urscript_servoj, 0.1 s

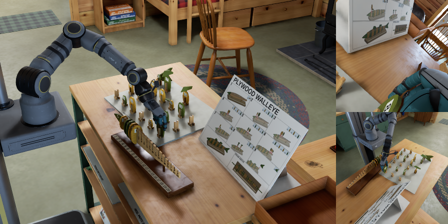R joints -39 63 -71 108 53 29 35, 488 -207 66, 12 1 -99, 15 -99 1, 29, tips 13 10 104, 13 67 105, 6 37 55. Torso joints 581. Base. Camera -118 -1549 1059, 36 76 -53, 90 -43 0
servoj([-0.6798, 1.1055, -1.2349, 1.8896, 0.9253, 0.5025, 0.6086])
rq_move(164)
set_thumb([0.013, 0.010, 0.104])
set_index([0.013, 0.067, 0.105])
set_middle([0.006, 0.037, 0.055])
set_torso([0.581])
set_base([0.000, 0.000, 0.0000])

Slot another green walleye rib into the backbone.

servoj([-0.6999, 1.0940, -1.2717, 1.8925, 0.9128, 0.5323, 0.6068])
rq_move(212)
set_thumb([0.014, 0.032, 0.101])
set_index([0.014, 0.048, 0.101])
set_middle([0.006, 0.037, 0.053])
